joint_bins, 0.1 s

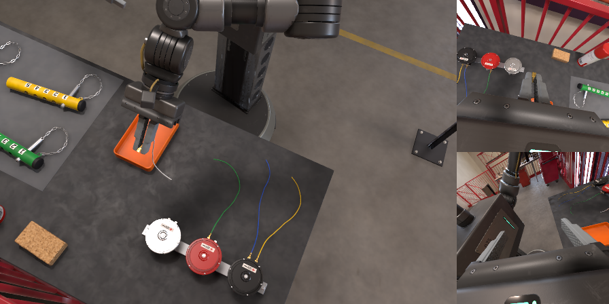R joints 84 37 -29 122 -64 42 -69, 352 -79 342, -31 88 -37, 95 26 -17, 110. L joints 140 20 -120 94 -71 4 -8, 646 218 298, 65 14 -75, 21 -98 0, 7. Torso joints 618. Base. Camera 841 525 1017, -38 -20 -90, -60 79 8

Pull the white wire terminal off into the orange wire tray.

128 128 128 129 128 128 129 255 127 118 130 117 126 132 127 0 128 128 128 128
